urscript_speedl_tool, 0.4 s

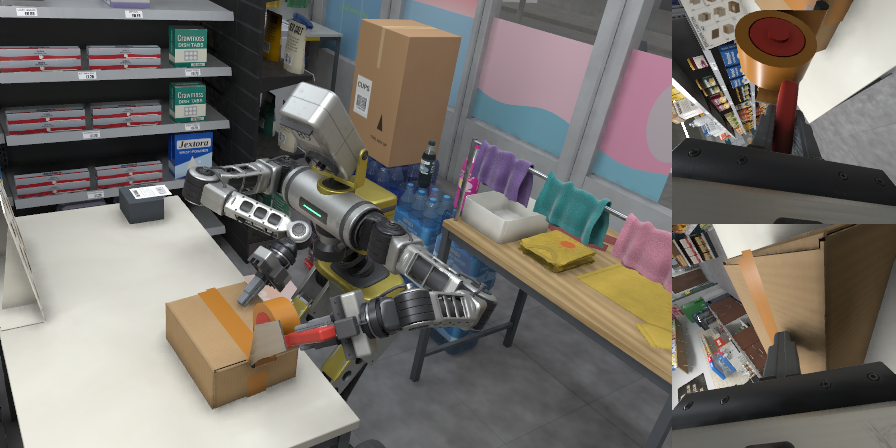R -117 839 1185, -54 57 -62, 48 82 32, 0. L 26 690 880, -85 50 15, 36 77 -53, 22. Base. Camera 956, 5 46 89, 99 -12 0

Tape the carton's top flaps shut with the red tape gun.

speedl(in_tool([0.000, 0.000, 0.000, 0.00, 0.00, 0.00]), a=5) # right
rq_move(255) # right
speedl(in_tool([-0.001, 0.078, 0.000, 0.24, -0.01, -0.18]), a=5) # left
rq_move(255) # left
set_base([0.000, 0.000, 0.000])
